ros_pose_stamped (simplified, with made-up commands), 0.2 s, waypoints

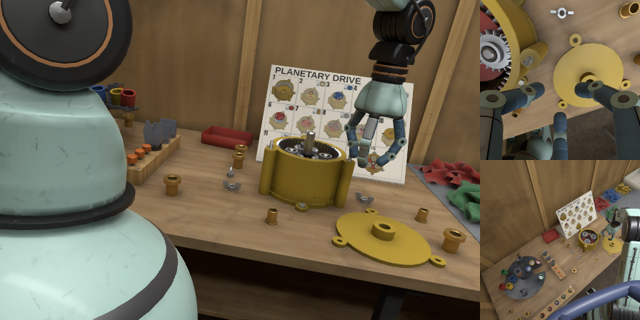R 319 -408 143, 0 0 -100, -82 -58 0, 43, tips 0 -30 146, 25 15 146, -25 14 146. Base. Camera -334 -211 342, 93 7 -35, 12 -99 12
pose: {position: {x: 0.3188, y: -0.4084, z: 0.1426}, orientation: {x: -0.888, y: 0.461, z: 0.002, w: 0.000}}
gripper: {position: 0.0427}
thumb: {thumb_x: 0.0000, thumb_y: -0.0301, thumb_z: 0.1459}
index: {index_x: 0.0253, index_y: 0.0146, index_z: 0.1459}
middle: {middle_x: -0.0247, middle_y: 0.0145, middle_z: 0.1458}
base: {forward: 0.0000, left: 0.0000, turn_left: 0.000}

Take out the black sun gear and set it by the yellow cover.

pose: {position: {x: 0.3573, y: -0.3743, z: 0.1756}, orientation: {x: -0.888, y: 0.461, z: 0.004, w: 0.003}}
gripper: {position: 0.0375}
thumb: {thumb_x: 0.0000, thumb_y: -0.0271, thumb_z: 0.1469}
index: {index_x: 0.0233, index_y: 0.0136, index_z: 0.1469}
middle: {middle_x: -0.0237, middle_y: 0.0135, middle_z: 0.1469}
